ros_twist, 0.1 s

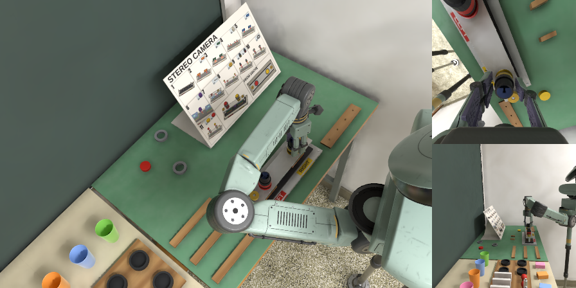R 487 -219 927, 0 0 -100, 75 -67 0, 45. Base. Camera 323 447 2007, 30 -45 -84, -91 -40 -11

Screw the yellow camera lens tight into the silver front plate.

twist: {linear: {x: 0.000, y: 0.000, z: 0.000}, angular: {x: 0.00, y: 0.00, z: 2.11}}
gripper: {position: 0.045}
cmd_vel: {linear: {x: 0.000, y: 0.000}, angular: {z: 0.00}}
